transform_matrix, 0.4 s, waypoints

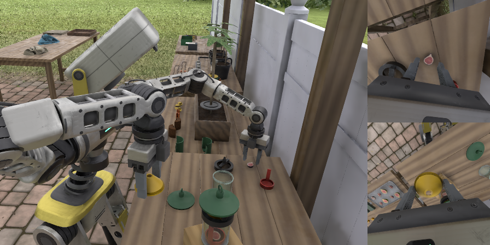R 311 -160 289, 0 0 -100, -1 100 0, 70. L 502 437 38, 0 0 -100, 98 -20 0, 46. Base. Camera 559 -666 726, -28 85 -44, 94 33 3
right matrix: -1.000 -0.006 0.001 0.311 -0.006 1.000 0.000 -0.160 -0.001 0.000 -1.000 0.289; gripper: 0.070
left matrix: 0.200 0.980 0.002 0.502 0.980 -0.200 -0.002 0.437 -0.001 0.002 -1.000 0.038; gripper: 0.046
base: 0.000 0.000 0.000

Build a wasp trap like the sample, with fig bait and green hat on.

right matrix: -1.000 -0.007 0.001 0.311 -0.007 1.000 0.000 -0.160 -0.001 0.000 -1.000 0.290; gripper: 0.064
left matrix: 0.266 0.964 0.001 0.502 0.964 -0.266 -0.001 0.437 -0.001 0.001 -1.000 0.020
